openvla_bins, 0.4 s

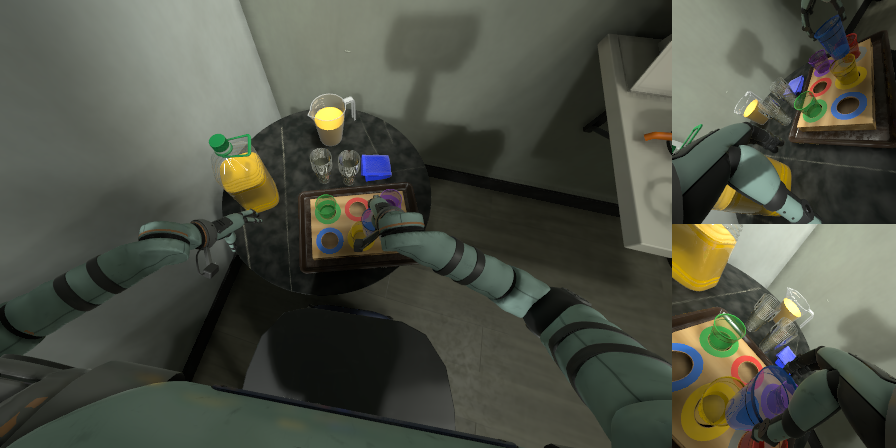R 103 -12 597, 6 34 94, -12 -93 35, 61, tips 13 3 105, 18 76 106, 3 76 106. L -238 27 595, 5 34 94, -56 79 -26, 81, tips 13 10 103, 18 -89 104, 3 -89 105. Base. Head 9 50. Camera 1158, -5 -34 -94

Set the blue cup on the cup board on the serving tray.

53 136 132 128 128 128 146 128 128 128 128 128 128 128 128 128 128 128 128 128 128 128 255 128 128 128 128 128 128 128 128 128 128 128 128 128 128
